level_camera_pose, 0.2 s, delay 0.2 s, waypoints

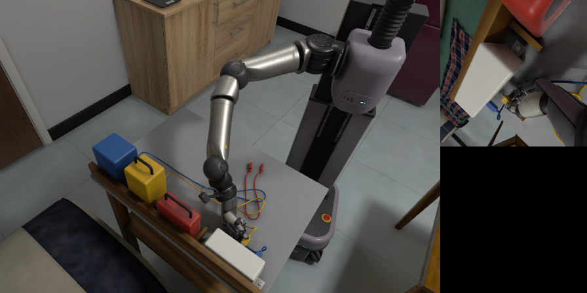R 120 743 360, 64 13 -75, -17 98 3, 4, tips 12 39 103, 17 56 107, 2 54 108, -8 34 55. Base. Camera 788, 5 73 68, 100 -7 0
R530686340564513425483598503004t500500500i500500500m500500500r500500500 B500500500

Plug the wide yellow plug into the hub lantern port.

R528686338564514425484599504000t501507497i500494499m501495498
